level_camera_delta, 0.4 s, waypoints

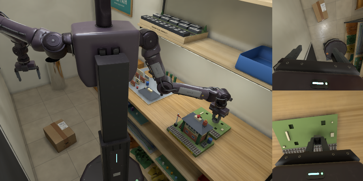R 579 878 901, 8 100 -1, 58 -5 -82, 23. L -690 733 1091, 0 100 0, 95 0 31, 110. Base. Camera 941, 3 59 81, 100 -5 0

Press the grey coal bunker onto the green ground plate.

R536508455500498508477 L500500500 B500500500
